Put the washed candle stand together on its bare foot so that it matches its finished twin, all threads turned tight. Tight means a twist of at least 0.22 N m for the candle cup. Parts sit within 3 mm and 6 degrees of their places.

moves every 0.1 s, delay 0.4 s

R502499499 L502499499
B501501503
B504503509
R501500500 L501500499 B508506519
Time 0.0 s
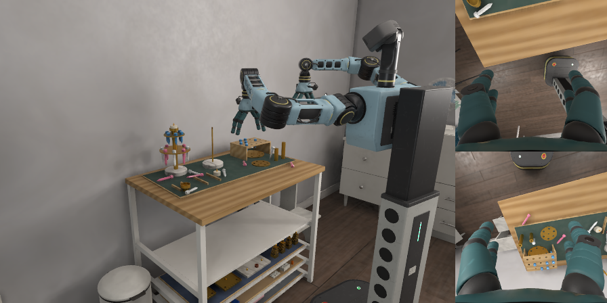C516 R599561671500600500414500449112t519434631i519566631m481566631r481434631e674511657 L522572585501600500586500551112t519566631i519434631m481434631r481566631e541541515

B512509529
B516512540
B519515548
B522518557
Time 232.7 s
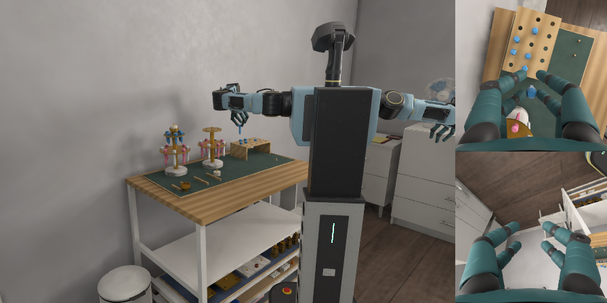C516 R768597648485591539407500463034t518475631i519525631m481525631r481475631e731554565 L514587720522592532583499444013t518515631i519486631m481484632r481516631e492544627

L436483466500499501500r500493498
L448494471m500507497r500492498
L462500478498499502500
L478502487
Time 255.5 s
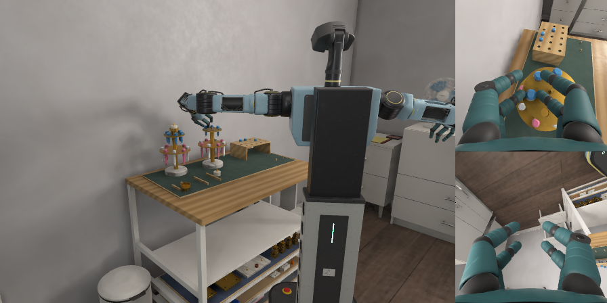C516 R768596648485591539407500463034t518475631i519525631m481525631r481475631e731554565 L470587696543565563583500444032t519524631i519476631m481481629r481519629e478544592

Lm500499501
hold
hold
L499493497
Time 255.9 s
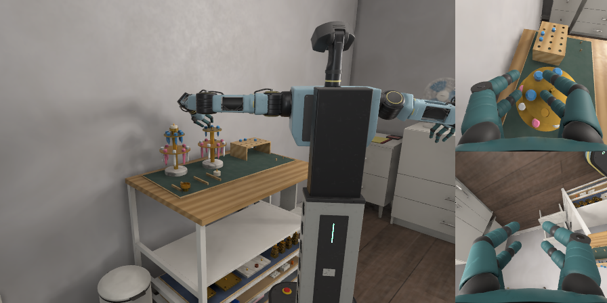C516 R768596648485591539407500463034t518475631i519525631m481525631r481475631e731554565 L470587696543565563583500444034t518525631i519475631m481475631r481525631e478544592

L498486496
L503479501500499499500
L512478511499498498500
L528485531498496497500
L542495548498495497500
L552510560498493498500
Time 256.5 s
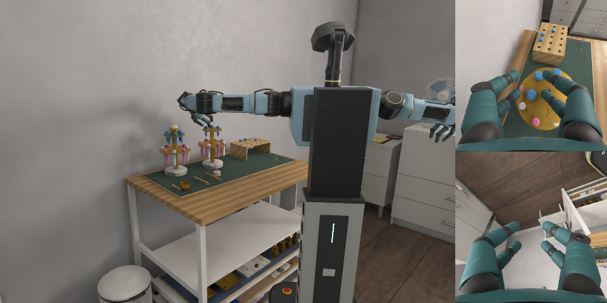C516 R768596648485591539407500463034t518475631i519525631m481525631r481475631e731554565 L470583696543565563583500444034t518525631i519475631m481475631r481525631e478544591

L556522564499492499500
L558533563499491500500e515505549
L558540560500491501500e519505550
L559546557501490501500
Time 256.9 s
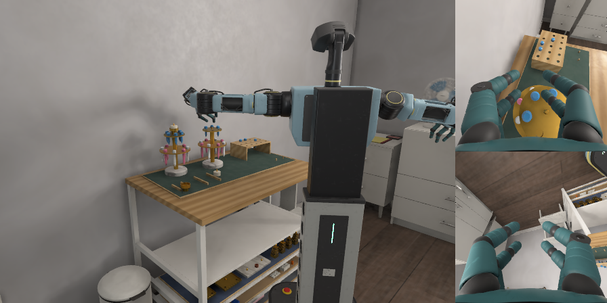C516 R768596648485591539407500463034t518475631i519525631m481525631r481475631e731554565 L480581708542565563585496448034t519525631i519475631m481475631r481525631e479545600

L559549554503490502500
L558550550505490502500
L555549544506491501500
L545541533506492501500
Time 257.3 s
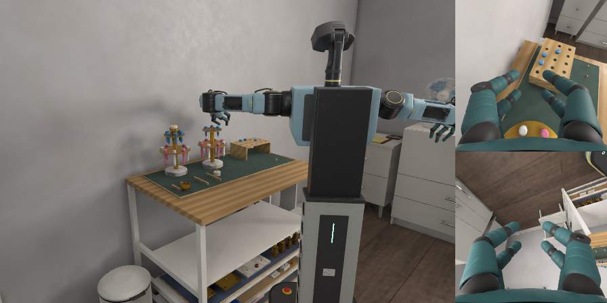C516 R768597648485591539407500463034t518475631i519525631m481525631r481475631e731554565 L497592727536566566590496456034t519525631i519475631m481475631r481525631e485547615

L533531523
L520518512503496500500
L509509505502498500500
hold
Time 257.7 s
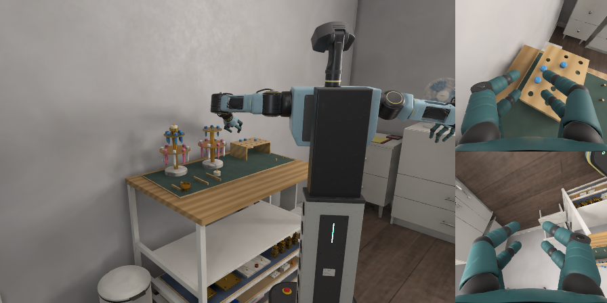C516 R768597649485591539407500463034t518475631i519525631m481525631r481475631e731554565 L514607743528564572594498465034t518525631i519475631m481475631r481525631e494551629

hold
hold
hold
L499504501
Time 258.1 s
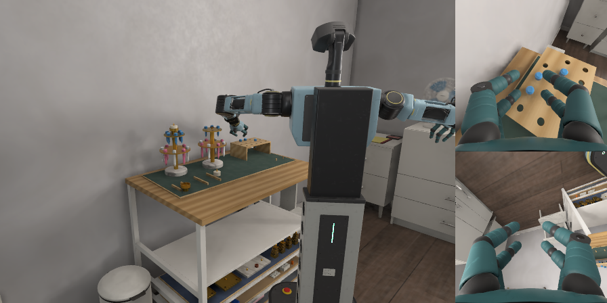C516 R768597648485591539407500463034t518475631i519525631m481525631r481475631e731554565 L519612746526562574595500468034t518525631i519475631m481475631r481525631e498553633

L500509503
L500515506
L501519508
L501518508
L501516506
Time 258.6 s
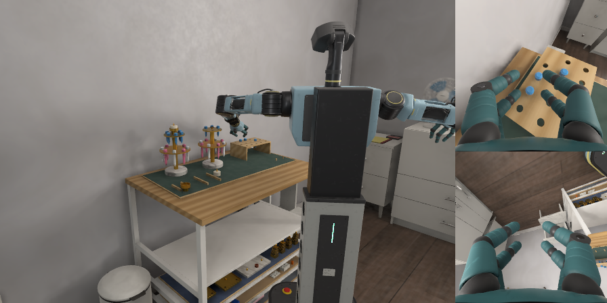C516 R768597648485591539407500463034t518475631i519525631m481525631r481475631e731554565 L519612746526562574595500468034t519525631i519475631m481475631r481525631e498554633

L500510504
L500505501
hold
Lt500494499i500506500m500506500r500495500
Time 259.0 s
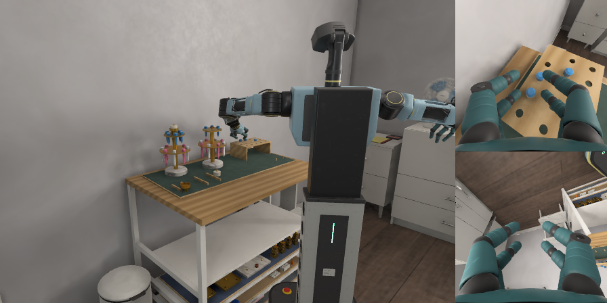C516 R768597648485591539407500463034t518475631i519525631m481525631r481475631e731554565 L520618749526562574595500467034t519525631i519475631m481475631r481525631e502559636

Li500511500m500510500r500490500
Lt500495500i500510500m500507500
Lt500496500i500505500m500505500r500496500
Lt500496500i500503500m500503500r500497500
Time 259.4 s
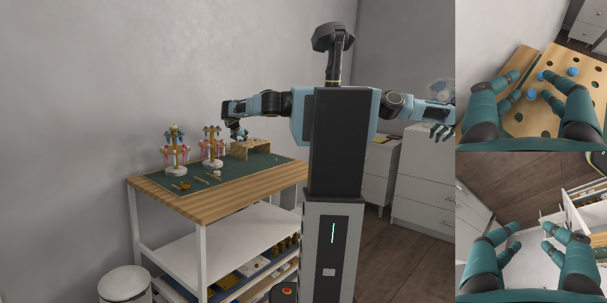C516 R768597648485591539407500463034t518475631i519525631m481525631r481475631e731554565 L520620750526562574595500468034t518525631i519475631m481475631r481525631e504560636

Lt500499500m500501500r500499500
Lt500496498i500508497m500508497r500492497
Lt500491496i500516493m500517493r500483493
Lt500488495i500520490m500522490r500478490
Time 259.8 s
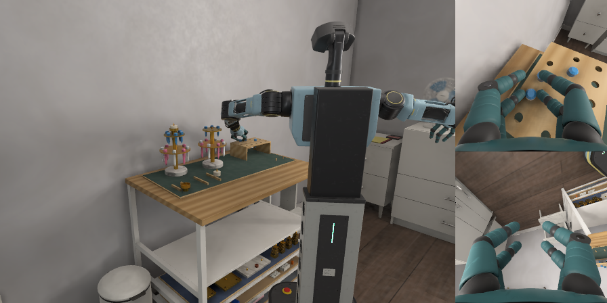C516 R768597648485591539407500463034t518475631i519525631m481525631r481475631e731554565 L520620750526562574595500468018t519518631i519484631m481483631r481517631e504560636

hold
Lt500496498i500508496m500520491r500481491
Lt500502501i500499501m500511496r500489496
Lt500507502i500491504m500503499r500498499
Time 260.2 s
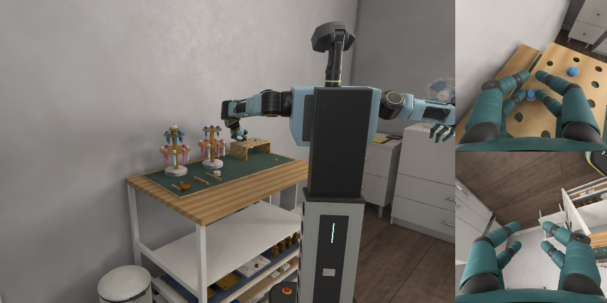C516 R768597648485591539407500463034t518475631i519525631m481525631r481475631e731554565 L520620750526562574595500468000t519509628i519497626m481485630r481515630e504560636

Lt500507503i500491504
Lt500503501i500495502m500506498r500494498
Lt500495498i500506497m500513495r500487495
Lt500489495i500515492m500521490r500479490
Lt500489496i500515492m500522490r500478490
Lt500494498i500510495m500521490r500479491
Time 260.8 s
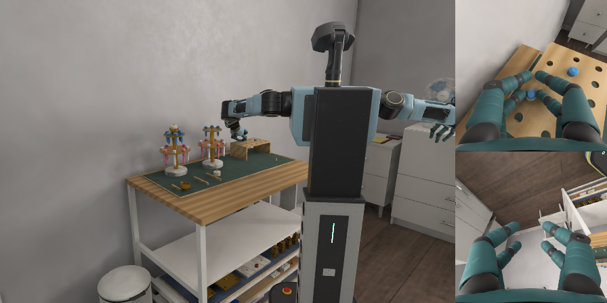C516 R768597648485591539407500463034t518475631i519525631m481525631r481475631e731554565 L520620750526562574595500468009t519516630i519490629m481484631r481516630e504560636

L500498499t500501501i500500501m500512496r500488496
L500491499t500508503i500490504m500502499r500498500
L500481499
L499467498t500504501i500495502m500506498r500494498e491478498
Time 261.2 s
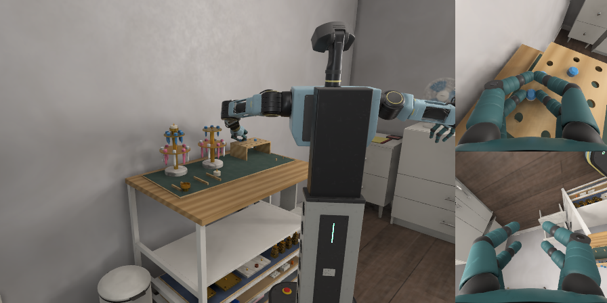C516 R768597648485591539407500463034t518475631i519525631m481525631r481475631e731554565 L520620750526562574595500468000t519509627i519498626m481485630r481515630e504560636

L499456498t500495498i500506497m500513495r500487495
L498448497t500489496i500515493m500520492r500480491
L495445493500501500500t500489496i500516492m500522490r500478490
L483445481499504499500i500510495m500521490r500479490
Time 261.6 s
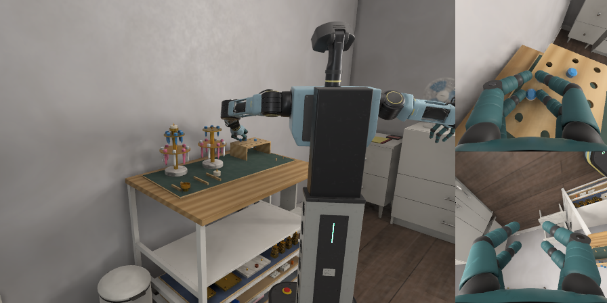C516 R768597648485591539407500463034t518475631i519525631m481525631r481475631e731554565 L520615750526562574595500468010t519516630i519490629m481484630r481516631e502557636

L470445466498507499500t500501500i500499500m500512495r500488495
L457447452498509498500t500508502i500490504m500502499r500497499
L451448443498510498500
L449449438498510498500t500504501i500494502m500505498r500494498
